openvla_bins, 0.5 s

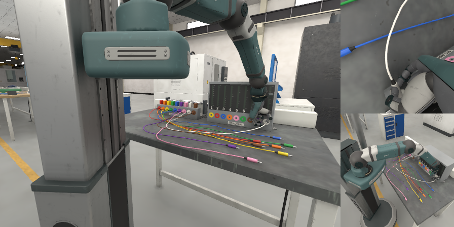R 508 53 832, 75 66 10, -61 62 50, 0, tips 22 38 106, 19 58 108, 6 45 62. Base. Camera 260, 0 -98 -20

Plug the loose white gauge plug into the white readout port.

123 130 122 128 128 128 10 129 106 142 124 150 142 128 128 128 128 128 128
